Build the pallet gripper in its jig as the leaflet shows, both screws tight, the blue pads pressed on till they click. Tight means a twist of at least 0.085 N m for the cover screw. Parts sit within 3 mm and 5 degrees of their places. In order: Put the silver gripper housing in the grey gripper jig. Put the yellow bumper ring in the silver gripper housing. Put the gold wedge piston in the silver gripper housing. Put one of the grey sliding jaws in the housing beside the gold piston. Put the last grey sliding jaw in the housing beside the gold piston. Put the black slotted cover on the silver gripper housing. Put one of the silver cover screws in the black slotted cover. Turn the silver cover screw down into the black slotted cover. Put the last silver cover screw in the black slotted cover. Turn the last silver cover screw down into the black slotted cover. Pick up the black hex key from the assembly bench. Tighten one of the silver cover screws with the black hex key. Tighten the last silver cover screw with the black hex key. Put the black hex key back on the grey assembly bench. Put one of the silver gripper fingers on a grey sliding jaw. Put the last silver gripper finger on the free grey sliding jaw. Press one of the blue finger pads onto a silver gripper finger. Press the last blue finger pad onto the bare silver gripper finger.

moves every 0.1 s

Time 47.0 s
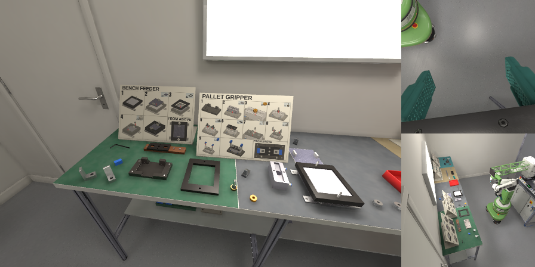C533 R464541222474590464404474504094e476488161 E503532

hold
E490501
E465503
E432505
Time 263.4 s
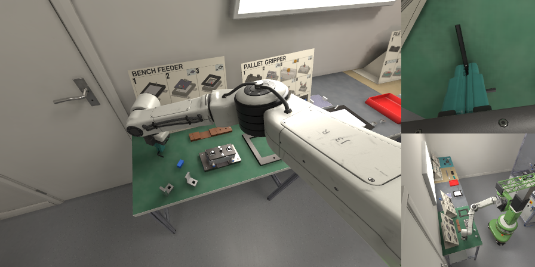C551 R459635341500600500592500460005e534548309 E478550

R500511500
R500505500
hold
hold
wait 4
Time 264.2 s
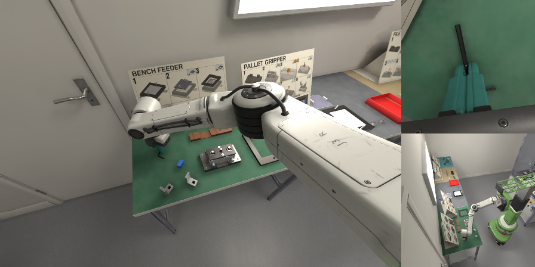C551 R459638341500600500592500460005e533549309 E478550

R500499500500500500515
R500499500500500500513
hold
hold
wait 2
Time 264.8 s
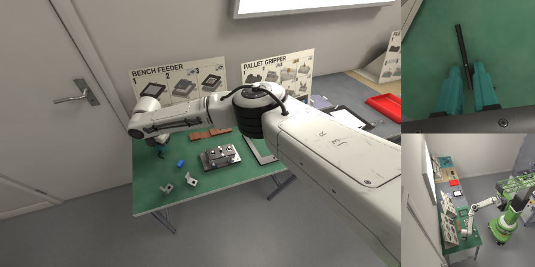C551 R459637341500600500592500460018e533549309 E478550

R500496499503500499500
R500490499506500497500
R500487498512500494500
R499490498520500491500
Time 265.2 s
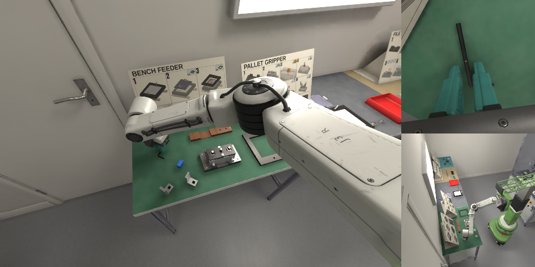C551 R459634341505599509592499460018e533546309 E478550

R499494499526499489500
R500496500527500488500
R501496500527500488500
R500497500526500489500e469501487
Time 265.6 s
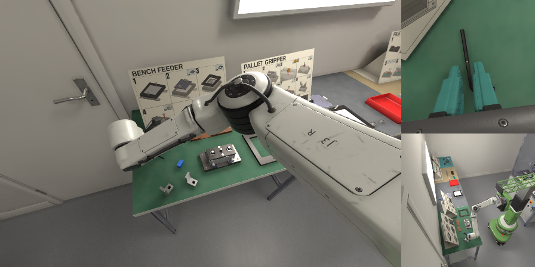C551 R459632341520587545592500460018e524544307 E478550

R500497500524500490500
R500497500520500491500
R500499499515500493500e485516488
R500498499511500495500
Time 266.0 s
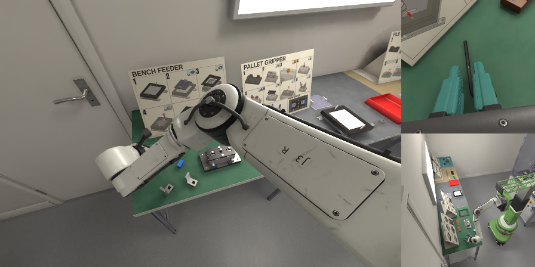C551 R459631341530567568592500460018e514547301 E478550

R500499499507500497500e498511495
hold
hold
hold
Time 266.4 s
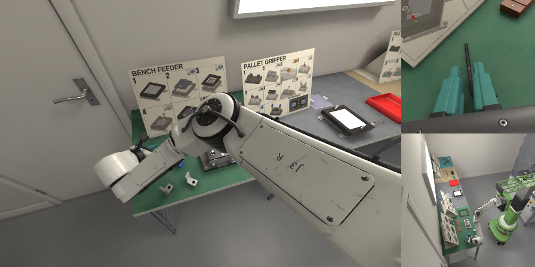C551 R459631340531561572592500460018e513550300 E478550

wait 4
R501500500
hold
hold
R500500500
hold
R500501500
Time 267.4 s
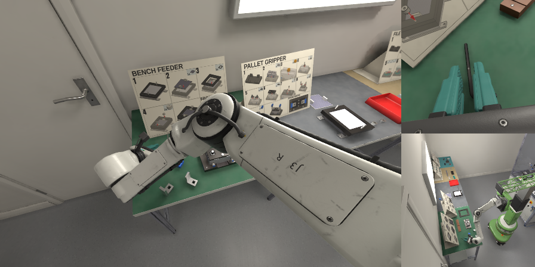C551 R459631340531562572592500460018e513550300 E478550

R500505500
R500509501
R500510501500501500500
R500507500
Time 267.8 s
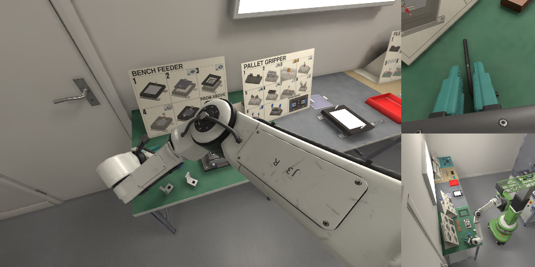C551 R459635341532562572592500460018e513552299 E478550

R500503500
R500501500
R500501500500500500482
hold
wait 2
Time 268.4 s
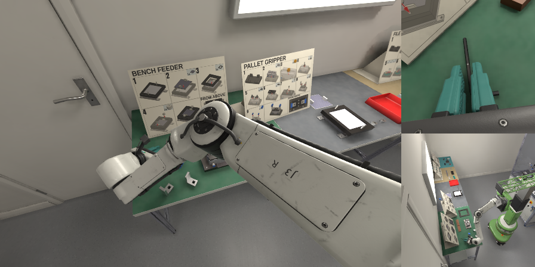C551 R458635341532561572591500459009e512553298 E478550

hold
hold
hold
hold
R501487500
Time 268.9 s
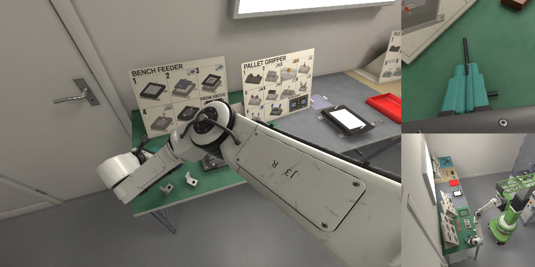C551 R458635341532561572591500460005e512553298 E478550

R501472500
R500458501e507471512
R500453500e507467512
R500449500500500500500e510467512
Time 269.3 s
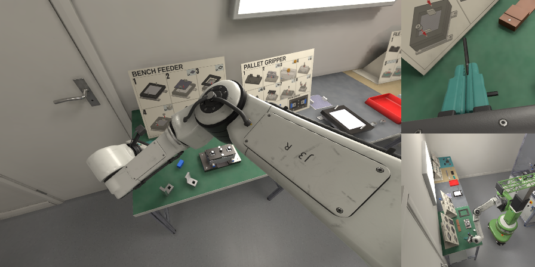C551 R459620341531562572592500460005e515543303 E478550

R502450500499500500500e511467511
R509452499495502502500
R517457497490503504500
R530470496484505507500
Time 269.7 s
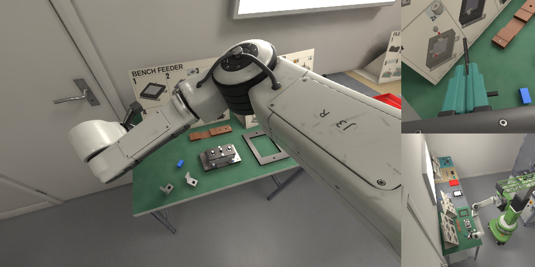C551 R462600340530568567591500458005e524529309 E478550

R539485494478506511500
R546496493474507513500
R548501492473507515500
R548503491472508516500e578507503
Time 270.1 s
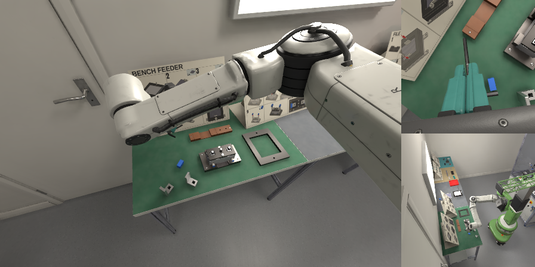C551 R480596337521591537587500450005e553527315 E478550

R548502491472508517500e578510496
R547501491473508518500e574515490
R547501491473507519500e573521483
R547499492474507519500
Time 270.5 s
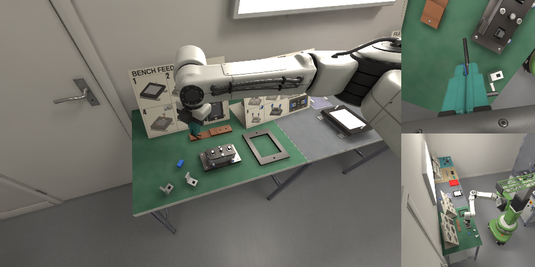C551 R500597334498600498581500441005e584532312 E478551

R546498492474508520500
R545498493475508520500
R543498493477507520500
R536501495481506517500
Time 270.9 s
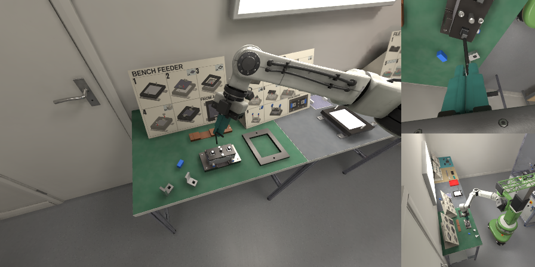C551 R519596331469589466574500433005e607545299 E478550

R527505496486504513500e520520480
R515513498492502507500e509514489
R506519499e501512495
R500520500e498510498
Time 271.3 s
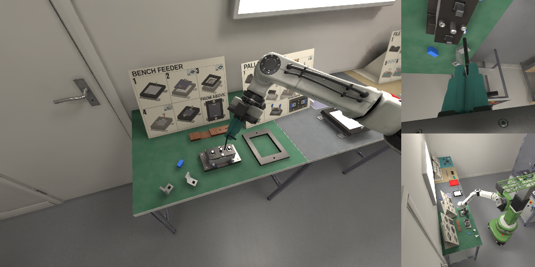C551 R527601330457579456571500430005e612552294 E478550

R500515500
R500508500
R500503500
hold
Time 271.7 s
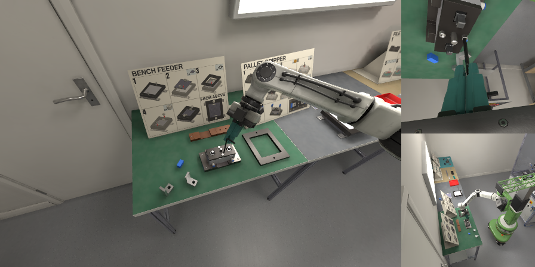C551 R527605330457579456571500430005e611554293 E478550

hold
hold
R498500498
R497501496
R497502496
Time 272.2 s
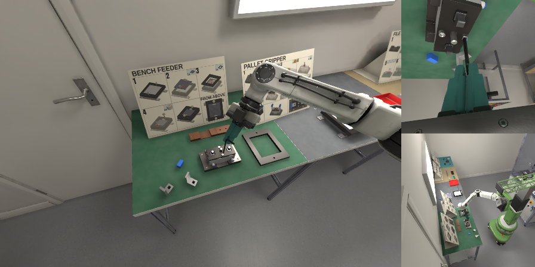C551 R526605329457579456571500430005e611554293 E478550

R498502498
R498501498
R499501498
R500501499
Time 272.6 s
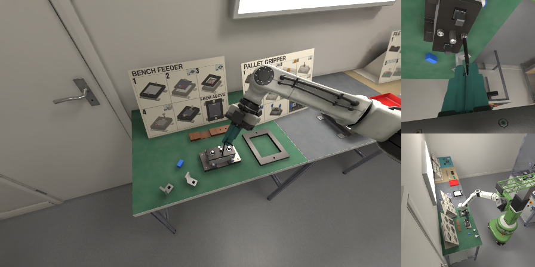C551 R525606328457579456571500430005e611555293 E478550

R500502500
R500503500
R500504500
hold
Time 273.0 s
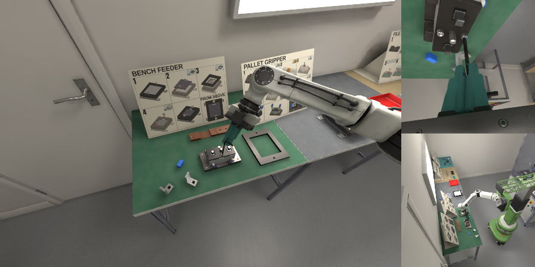C551 R525606328456578456571500430005e611555293 E478550

R500504500
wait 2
R500501500
R500499500
R502498501
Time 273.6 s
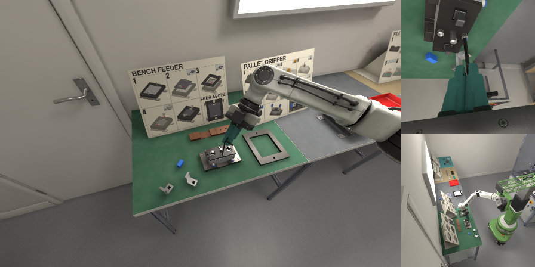C551 R525606328457579456571500430005e611555293 E478550

R503497502
R501499501
R499501499
R498501498
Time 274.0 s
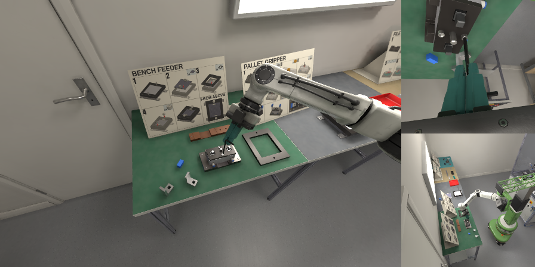C551 R526606329457579456571500430005e611555293 E478550

R498501498
R499502499
hold
R501502500
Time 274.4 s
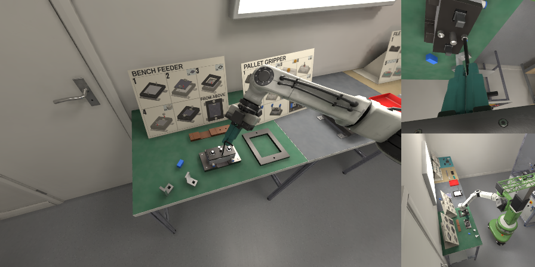C551 R525606328457579456571500430005e611555293 E478550

R500502500
R500502500
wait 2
R500501500500500500523
hold
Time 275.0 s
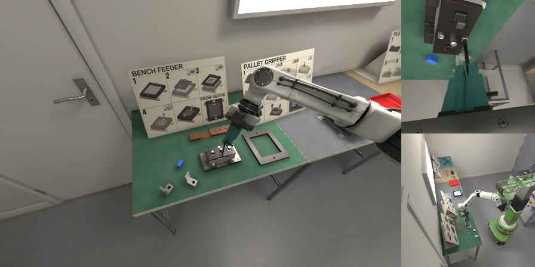C551 R525607328457579456571500430005e611556293 E478550

hold
hold
R500500499
hold
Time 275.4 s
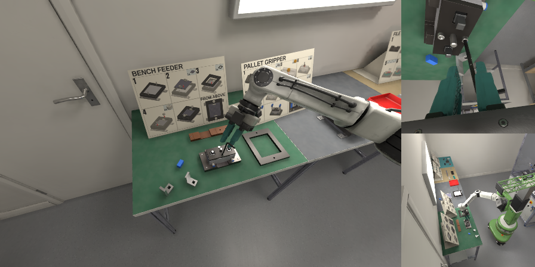C551 R525607328457579456571500430027e611556293 E478550

hold
hold
R499499500503493498500
R499497501507481495500e485483517
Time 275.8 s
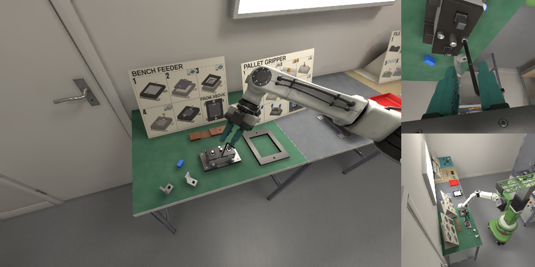C551 R525607328462581455576500435028e610555294 E478550

R498497502511473493500
R498497502513470492500
R498497500514470493500
R498497499514470495500e487483512
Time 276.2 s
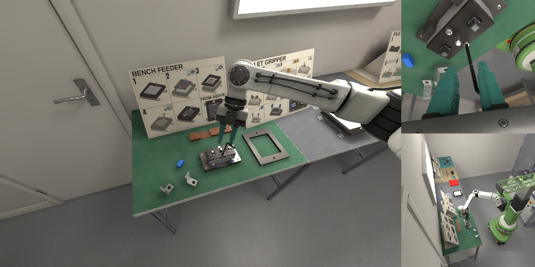C551 R524606329489592461596500474028e602547302 E478550

R498498499514470497500
R498498498514470499500
R498498497514470501500
R499497496515470502500e506490499
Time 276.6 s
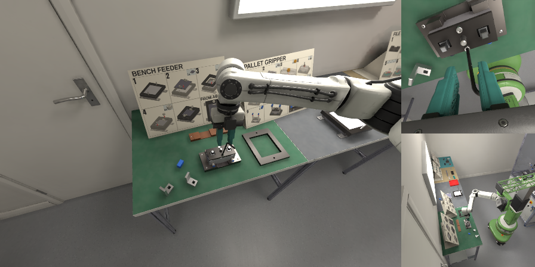C551 R524605328503598480598500518028e600543304 E478550

R501497494514470504500
R503497493514470505500
R505498492513470507500
R507498492512470508500
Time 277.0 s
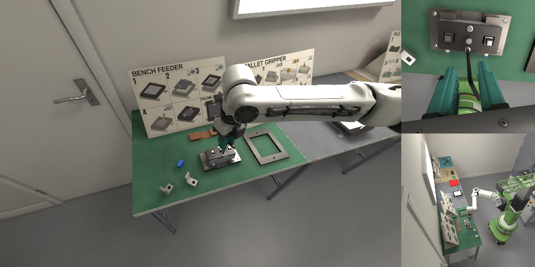C551 R525604325499600501580500559028e606541301 E478550

R507498494509477507500
R504499497504488504500
R501499499501497501500
hold
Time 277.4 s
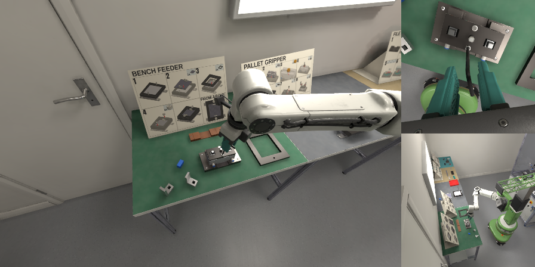C551 R527604324494600506570500571028e613542296 E478550

hold
R501500501
R501501502500500500472
R501501501
hold
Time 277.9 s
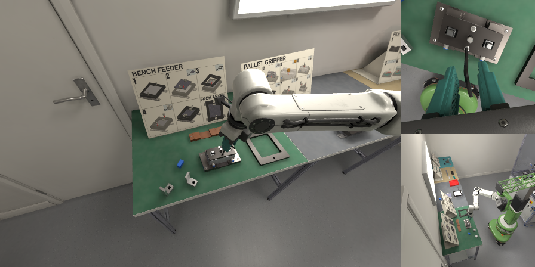C551 R527604324494600506570500571028e613542296 E478550

hold
hold
hold
hold
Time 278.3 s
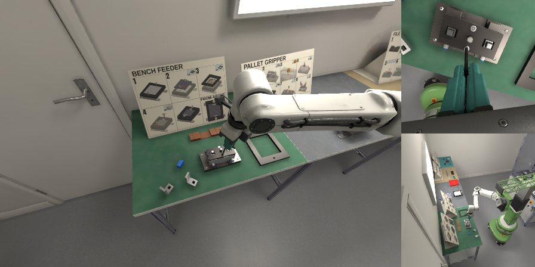C551 R527604324494600506570500571005e613542296 E478550

hold
R500499500499500499500
R498499502496500496500
R496499504494501494500
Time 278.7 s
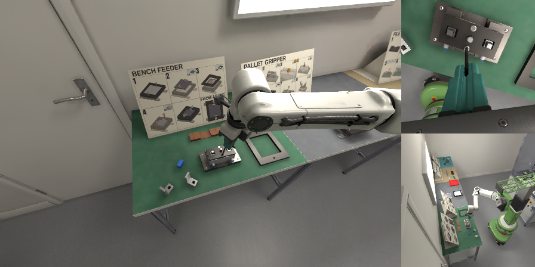C551 R526604325496600504570500571004e611541297 E478550

R496499503495507496500
R498499501498513498500
R499499499500516500500
R499499499501517500500
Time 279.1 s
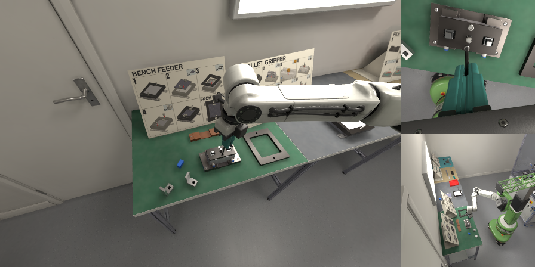C551 R525604325500600499580500560004e607541300 E478550

R499499499501516500500e500500500
R499499500500515500500
hold
R500499500501504500500
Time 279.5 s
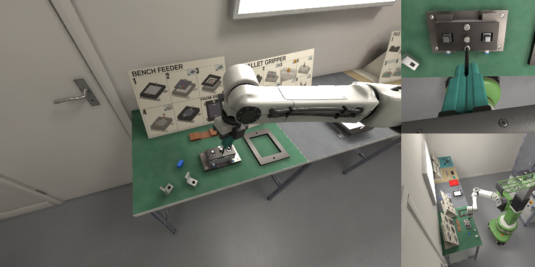C551 R525604325500600499590500544004e607541300 E478550

R500499500501502500500
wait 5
R500498501
hold
hold
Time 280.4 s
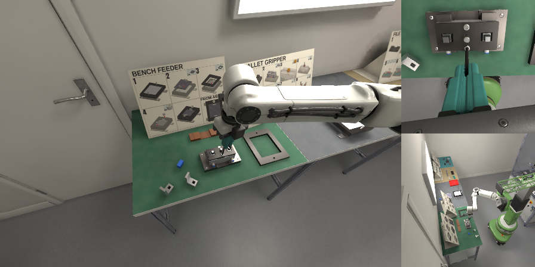C551 R525604325500600499590500544004e607541300 E478550

R501498501501494500500
R501497501501488500500
R501490501501490500500
R500483502500495500500
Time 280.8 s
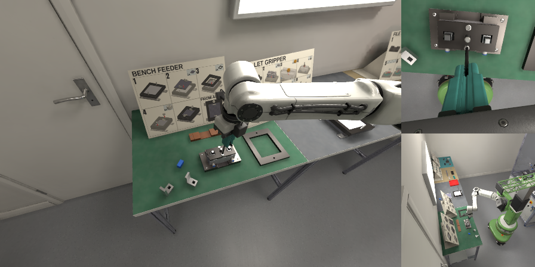C551 R525601325500600500584500554004e607540300 E478550

R498485508500493500500
R496491515500488500500
R495498520500486500500
R495503520500486500500
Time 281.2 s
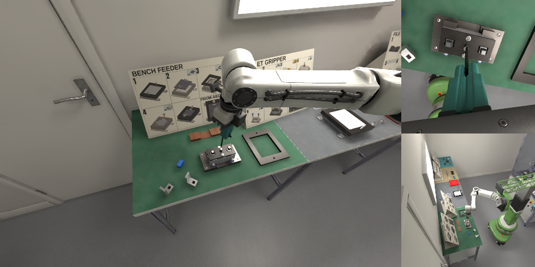C551 R524598332500600500574500567004e605537302 E478550

R497508513500491500500
R499510505
R500507500
hold
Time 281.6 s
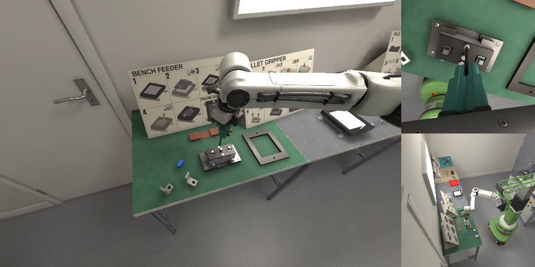C551 R523601334500600500570500571004e603538303 E478550

hold
hold
R500500501
R499501501
R499502500
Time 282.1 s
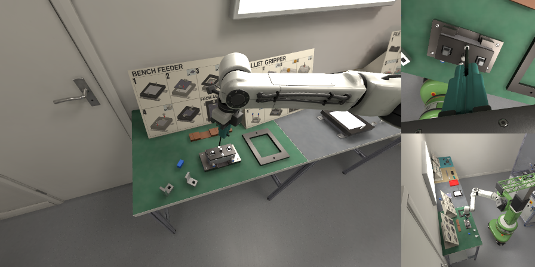C551 R523602335500600500570500571004e603538303 E478550

R500502499
R501502499
R501502499
R500502499
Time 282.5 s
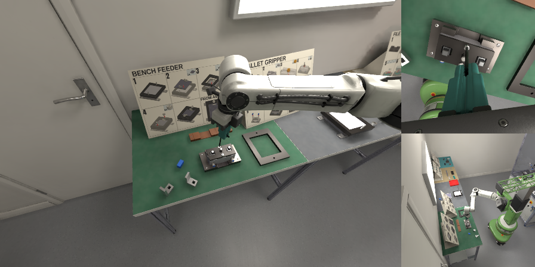C551 R523603334500600500570500571004e603539303 E478550

hold
R500502500
R500502500
R500502500
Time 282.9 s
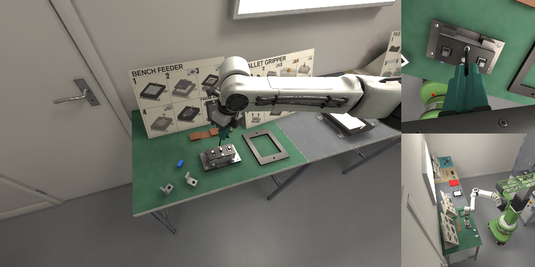C551 R523604334500600500570500571004e603540303 E478550

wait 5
R500500500
hold
hold
R500500499500507500500
R500500499500513500500
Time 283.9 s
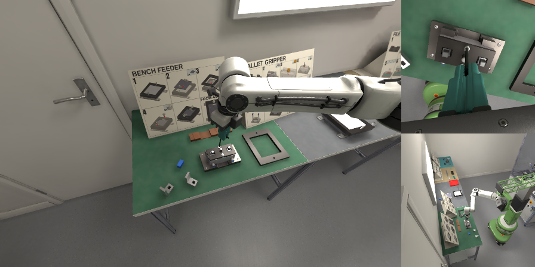C551 R523604334500600500573500568004e603540303 E478550

R499500499500516500500e500501500
R499500499500516500500
R499500499500516500500
R499500499500515500500
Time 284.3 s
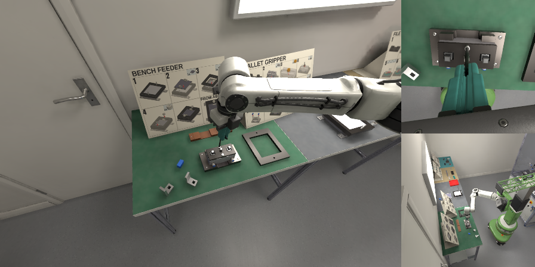C551 R522603334500600500588500548004e603541303 E478550

R500500500500510500500
hold
hold
R501500500500494500500
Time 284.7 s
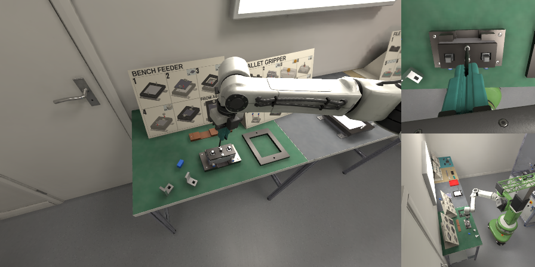C551 R522604334500600500590500545004e603541303 E478550

R501500501500488500524
R501500500500490500500
hold
R500500500
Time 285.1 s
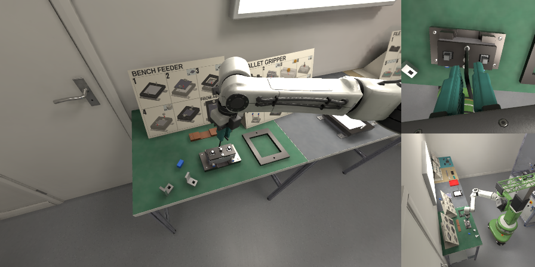C551 R523604334500600500584501554021e603541303 E478550

hold
hold
R500500500500502500500
R498501500500512499500
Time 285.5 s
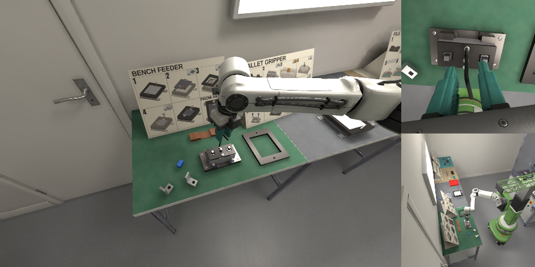C551 R523604334500600500586500551028e603541303 E478550

R497502501498523498500
R497503504493529497500e488501506
R498502507488531497500
R499502507486531498500
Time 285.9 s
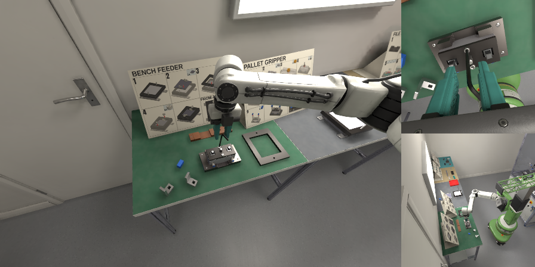C551 R521605336501599487599500511028e598542305 E478550

R500502505485530500500
R501502504486530501500
R502501503486530502500e502508497
R503502501486530504500
